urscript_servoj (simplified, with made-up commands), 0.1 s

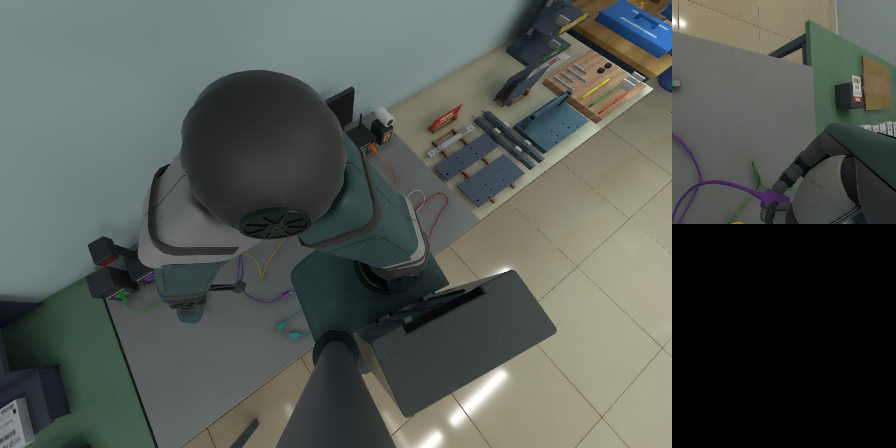R joints -76 20 130 6 -66, 192 413 252, 56 -4 -83, -57 71 -41, 4, tips 15 33 124, 16 59 126, 7 45 63. Torso joints 778. Base. Head -24 69. Camera -9 150 903, 33 -15 -93, -41 -91 0
servoj([-1.3178, 0.3535, 2.2660, 0.0977, -1.1501])
rq_move(245)
set_thumb([0.015, 0.033, 0.124])
set_index([0.016, 0.059, 0.126])
set_middle([0.007, 0.045, 0.063])
set_torso([0.778])
set_base([0.000, 0.000, 0.0000])
set_head([-0.4265, 1.1998])

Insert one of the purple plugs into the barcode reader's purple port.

servoj([-1.3010, 0.4590, 2.2607, -0.0552, -1.0428])
rq_move(255)
set_thumb([0.016, 0.041, 0.122])
set_index([0.017, 0.051, 0.123])
set_middle([0.006, 0.045, 0.063])
set_base([0.000, 0.000, -0.0002])
